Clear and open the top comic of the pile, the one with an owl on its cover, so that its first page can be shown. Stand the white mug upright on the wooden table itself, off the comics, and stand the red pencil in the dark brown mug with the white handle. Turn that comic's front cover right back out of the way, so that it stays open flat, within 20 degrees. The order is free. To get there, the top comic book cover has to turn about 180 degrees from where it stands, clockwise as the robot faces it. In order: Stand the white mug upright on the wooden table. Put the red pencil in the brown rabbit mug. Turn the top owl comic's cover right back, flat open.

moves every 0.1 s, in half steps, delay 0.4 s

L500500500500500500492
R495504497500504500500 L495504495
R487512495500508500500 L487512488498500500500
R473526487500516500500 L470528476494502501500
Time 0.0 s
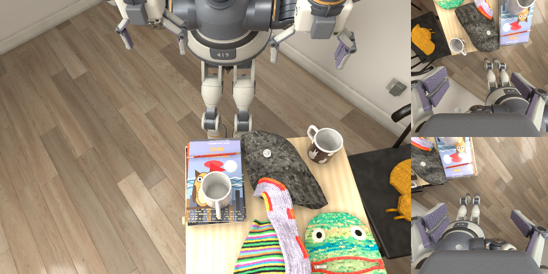C562 R459608371500600500401500512120e413579412 L542610355500600500401500512120e587585394

R457540483500528500500 L453542463490502502500
R446550479500534500500e455530499 L440554451488502503500
R440554476500538500500e449540492 L435560446486504503500
R441554474500538500500e454536497 L435562444486504503500
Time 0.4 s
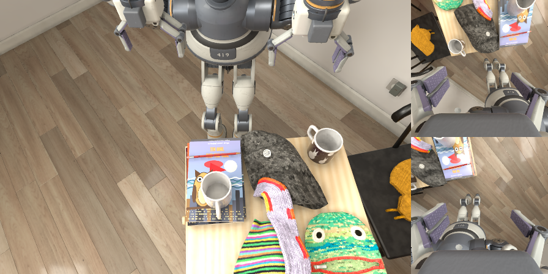C562 R456611370500600500402500518120e411580412 L539613353500600498401500512112e585585393

R441554474500538500500e460530504 L433562445484504503500
R440554476500538500500e465528508 L433562445484502503500
R440554476500538500500e467528507 L433562445484502503500
R442554476500538502500e470528504 L433560443487504505500
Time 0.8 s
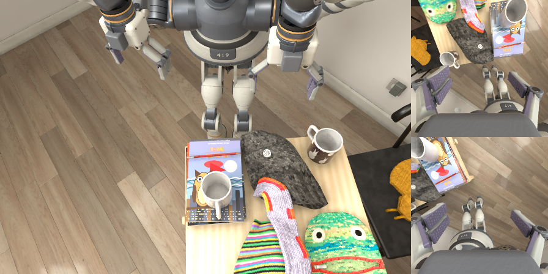C562 R445622365500600500410500543120e401587412 L526624343499600490401500515112e579586386

R441554474498538502500 L433560443485504505500
R441556474498538500500 L433564445484504503500
R440556476498538500500 L433562445484504503500
R442554476500538500500 L435558446486504503500e448532468
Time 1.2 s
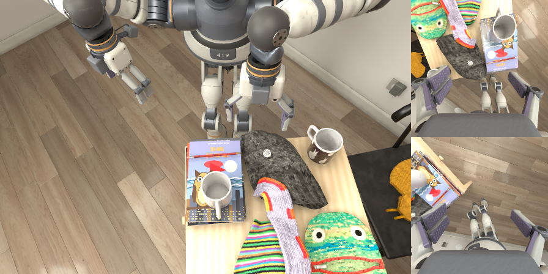C562 R433633360500600501425500566120e394593413 L512637331497598481401500517112e570590379

R444550477500536500500 L438556448486502503500e449534472
R455540481500530502500 L448546458487502505500e459528478
R466530487498520502500 L463534471491502504500
R484514493498512500500 L482516483
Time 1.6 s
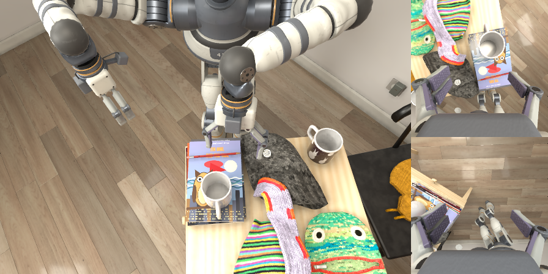C562 R420645355501600500446500584120e389598414 L499650320495596473402501519112e558595372

R493506497 L492506491496500501500
hold
L500500500
hold
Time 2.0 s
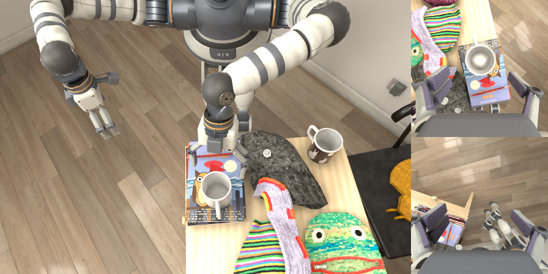C562 R413651352500600500460500592120e387601414 L491657313493594468402500520112e551600369

hold
L500502500
L499518494
L499538486
